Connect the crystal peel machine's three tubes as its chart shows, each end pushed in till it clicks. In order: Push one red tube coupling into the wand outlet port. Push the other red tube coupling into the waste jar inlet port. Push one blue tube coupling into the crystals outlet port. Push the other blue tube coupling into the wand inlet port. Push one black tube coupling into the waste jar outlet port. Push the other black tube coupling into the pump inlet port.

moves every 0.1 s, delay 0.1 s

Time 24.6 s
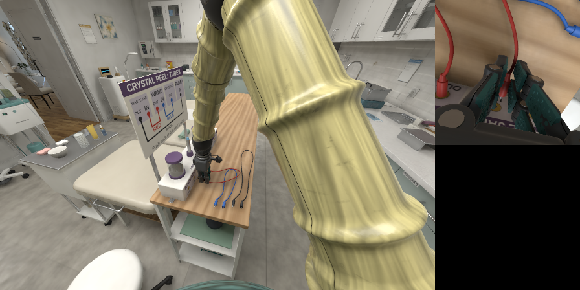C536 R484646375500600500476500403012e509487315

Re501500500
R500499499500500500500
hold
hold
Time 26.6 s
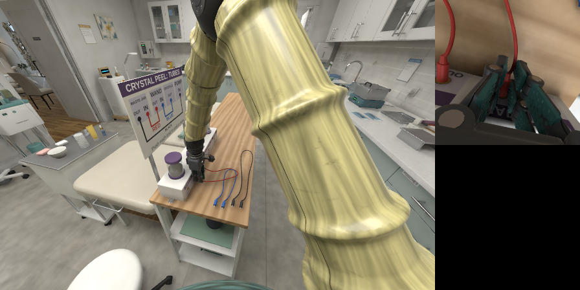C536 R476646377501600499476500403012e507490316

hold
R496499500
R498499499
R499499499
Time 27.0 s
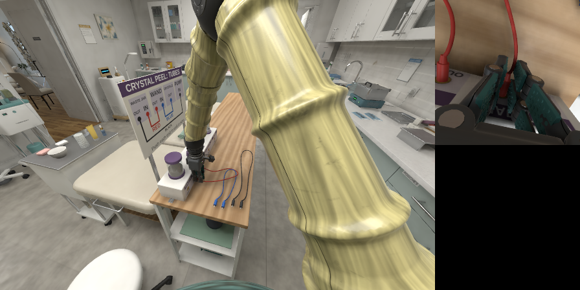C536 R476646377501600500476500403012e507489316

R501499499
hold
hold
R500499500500500500500
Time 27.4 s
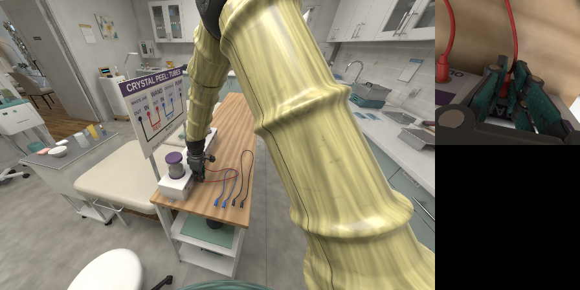C536 R477646377500600500476500403012e508489317

hold
hold
hold
R500500500
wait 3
R500500500500500500522
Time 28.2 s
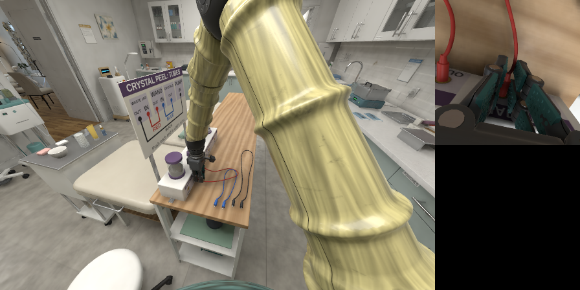C536 R476646377500600500476500403012e509489317

hold
hold
hold
hold
